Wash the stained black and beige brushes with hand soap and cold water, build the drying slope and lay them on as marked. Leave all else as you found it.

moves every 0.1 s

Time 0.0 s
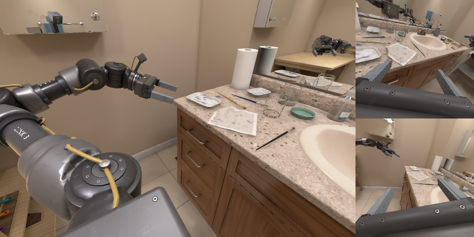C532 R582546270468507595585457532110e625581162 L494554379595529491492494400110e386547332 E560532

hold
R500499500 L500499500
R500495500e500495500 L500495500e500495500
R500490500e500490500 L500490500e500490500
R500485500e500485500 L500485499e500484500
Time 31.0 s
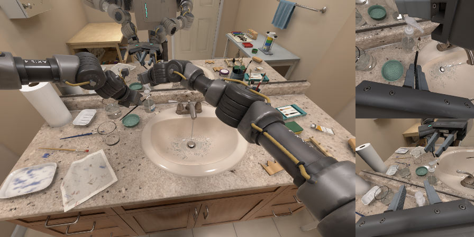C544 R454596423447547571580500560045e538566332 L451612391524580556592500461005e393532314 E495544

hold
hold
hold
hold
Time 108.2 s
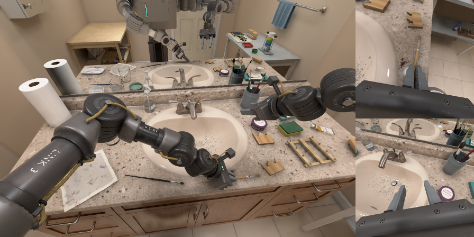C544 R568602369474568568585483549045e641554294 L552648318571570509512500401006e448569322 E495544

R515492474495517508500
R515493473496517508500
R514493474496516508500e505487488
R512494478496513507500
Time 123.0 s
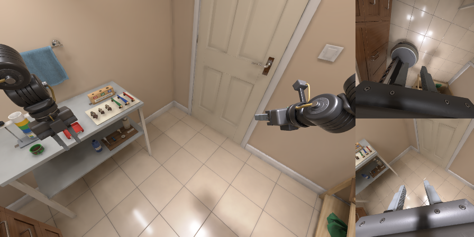C544 R576598355484570569597500522045e645548286 L403612331516598487561500579030e363525290 E495544

R498501502 L498501501 B514500533
B517501539
B520501545
R499499500 L499500499500499500500 B523501551
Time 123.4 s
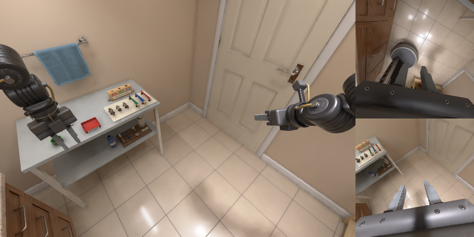C544 R576598355484570569597500522045e645548284 L403612331516598487561500579030e364525290 E495544

B525501555
R499500501 B528501562
R498500501 B530502567
B532502571
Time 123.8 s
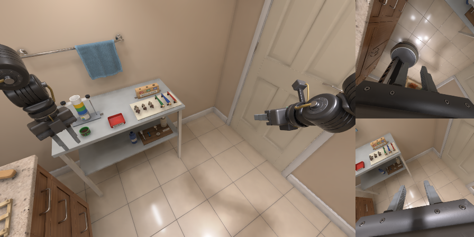C544 R575598355484570569597500522045e645548282 L402612331516598487561500580030e364525290 E495544

B534502574
L498500500 B535502576
B535503579
B537503582
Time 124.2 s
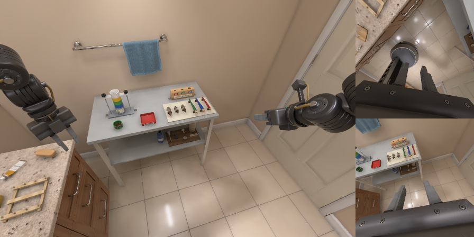C544 R575598355484570569597500522045e643548288 L402612331516598487561500580030e362525288 E495544

R499499500500499499500 B537503581
B537503581
R499500500500500500500 L499501499 B537503583
B537503582
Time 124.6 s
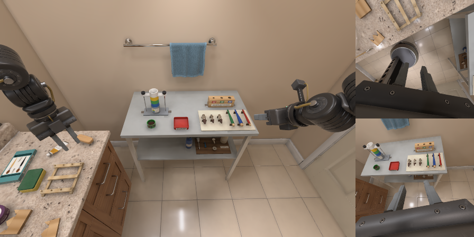C544 R575598356484571569597500523045e646548281 L402613331516598487561500580030e364525290 E495544

L499500499 B537503580
R499499498 B537503579
B535503577
B533503574
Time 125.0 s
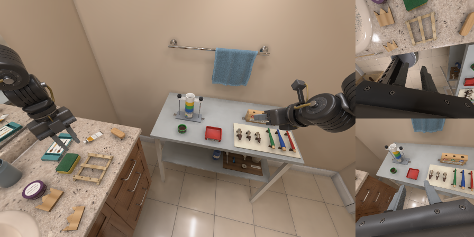C544 R575598355484571569597500523045e646548281 L402613331516598487561500580030e364525289 E495544

B532503571
R500498498 B531503566
B528502561
B526502557
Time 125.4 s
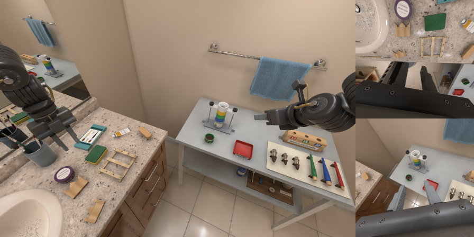C544 R575598355484571569597500523045e644548288 L402613331517598487561500580030e362525288 E495544

R501500499 B524502551
L501499499 B521502546
B518502540
B515501534
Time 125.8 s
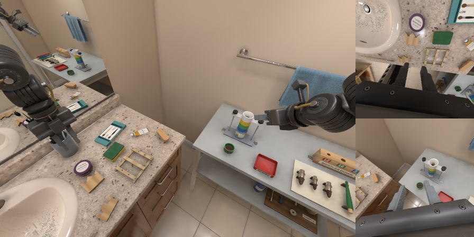C544 R575598355484571569597500523045e645548285 L403613331517598487561500580030e363525289 E495544

R501499498 L501499499 B513501527
B510501521
B506501516
R502500499 L501500500 B503501509
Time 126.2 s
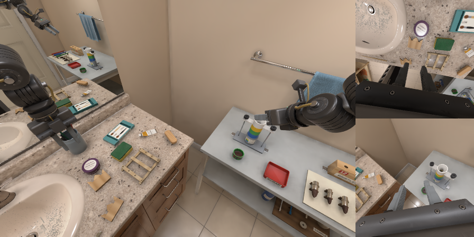C544 R576598355484571569597500523045e644548287 L403613331517598487561500580030e363525288 E495544

hold
hold
hold
hold
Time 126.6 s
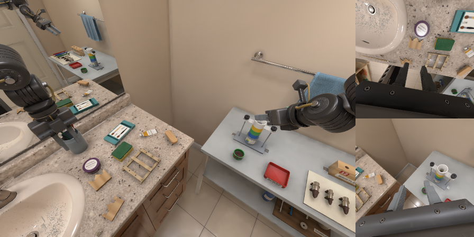C544 R576598355484570569597500523045e644548287 L403613331516598487561500580030e362525289 E495544

R499500500
L500500500
hold
hold
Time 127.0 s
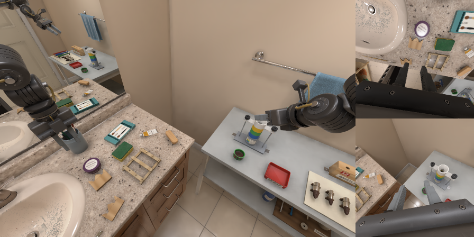C544 R576598355484571569597500523045e644548287 L403613331516598487561500580030e363525288 E495544

hold
hold
hold
E510504
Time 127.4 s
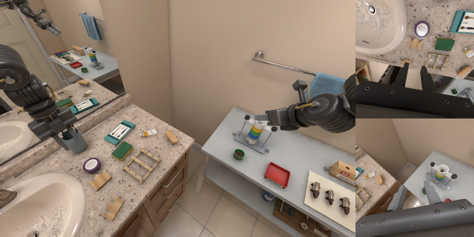C544 R576598355484571569597500523045e644548287 L403613331516598487561500579030e363525289 E496544

E535513
E568525
E596536
E609540
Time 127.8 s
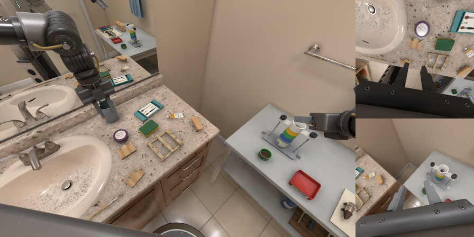C549 R602596335500570571600500500045e653546253 L428611351513598484577500564030e379523319 E509549

E601538
E573527
hold
hold
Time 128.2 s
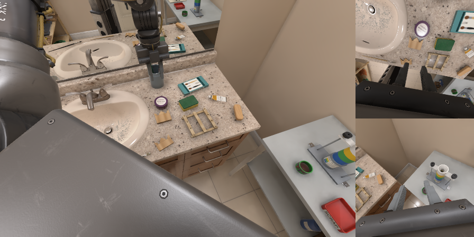C557 R632594293525570566593500464045e651544198 L475609370507598480595500532030e418521357 E529557

hold
hold
hold
hold
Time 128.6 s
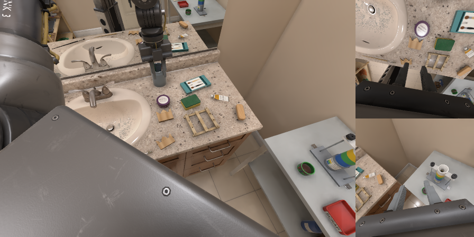C557 R633594290527570566593500463045e650544196 L478608370506598480595500530030e420521358 E531557

hold
L500511500500500500540
L499523500500500500540
L499538500500500500540
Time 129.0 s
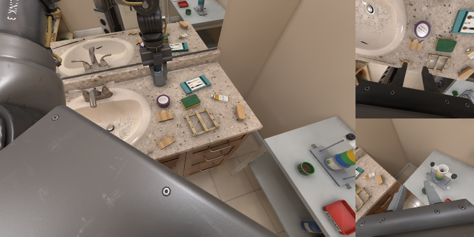C557 R633594291527570566593500463045e650544196 L478613370506598480595500530036e421524360 E531557

L499548500500500500540
L498554500500500500540
L498555501500500500529
L499554500e506539506
